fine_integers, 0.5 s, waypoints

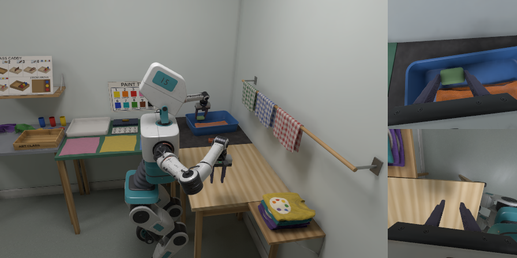R 330 -271 132, 1 14 -99, -100 9 0, 47. L 453 745 70, -3 42 -91, 100 10 1, 75. Base. Camera -34 -1416 1024, 18 88 -44, 98 -18 2
32992,-27135,13205,-20469,22422,1411,4676,45260,74510,7015,-18726,-20688,-4268,7450,0,0,0

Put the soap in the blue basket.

32983,-27138,13197,-20471,22424,1412,4676,45525,74544,4094,-18722,-20680,-4262,7056,6,0,-1
